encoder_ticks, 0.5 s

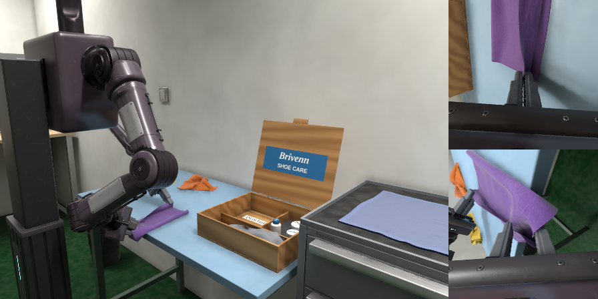R joints -3 39 -108 97 71 -14 -62, 173 -70 13, 74 35 -57, -52 -24 -82, 30. L joints 59 37 -117 90 -7 5 -42, 387 3 26, 8 -72 -69, -7 69 -72, 2. Torso joints 861. Base. Camera -363 -1035 523, 71 68 -21, 69 -72 0
2018,2492,821,3152,2856,1890,1339,30,2717,2473,721,3073,1969,2108,1571,2,861,0,0,2048

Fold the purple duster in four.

2014,2494,819,3156,2861,1892,1334,30,2717,2473,721,3073,1970,2109,1571,0,861,0,0,2048
